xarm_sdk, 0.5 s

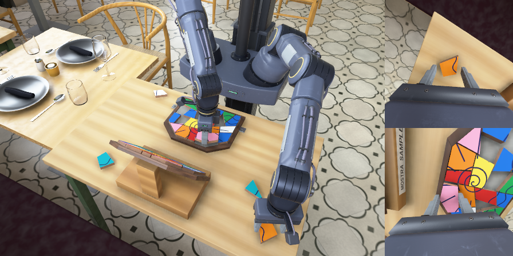R 447 75 49, 0 -1 -100, -92 -39 0, 46. L 655 388 39, 0 -1 -100, 46 -89 1, 61. Base. Camera 1048 374 789, -60 -35 -72, -50 87 -1
right.set_servo_cartesian([446.7, 74.7, 48.7, -180.0, -0.4, -67.2])
right.set_gripper_position(354)
left.set_servo_cartesian([655.2, 388.2, 39.4, 179.6, 0.4, 27.2])
left.set_gripper_position(471)
base.move(0.0, 0.0, 0.0)

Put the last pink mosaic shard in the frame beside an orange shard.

right.set_servo_cartesian([446.6, 74.7, 48.4, -180.0, -0.4, -67.1])
right.set_gripper_position(279)
left.set_servo_cartesian([661.2, 394.3, 36.0, 180.1, 0.0, 28.8])
base.move(-0.2, -0.1, 0.0)
